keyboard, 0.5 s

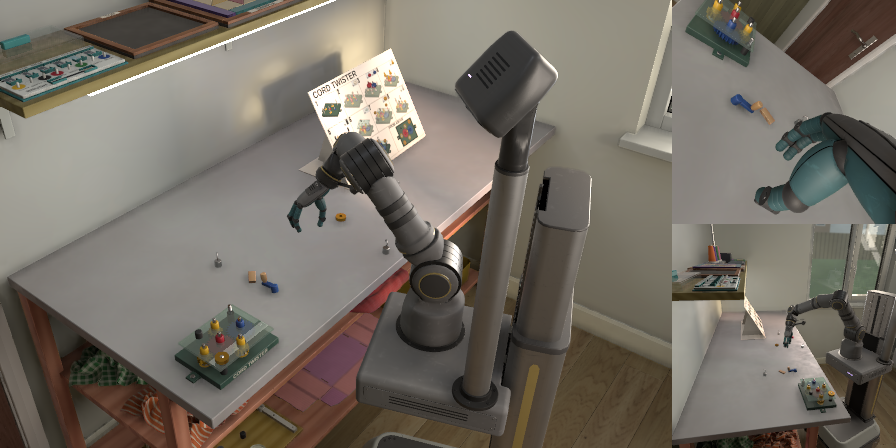R -62 1004 1461, 0 100 0, -95 0 -32, 42, tips 13 12 105, 20 67 105, 5 67 105. Base. Camera 1110, 0 57 82, 100 0 0

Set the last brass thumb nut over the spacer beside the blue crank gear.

> d44 f3 w109 e9
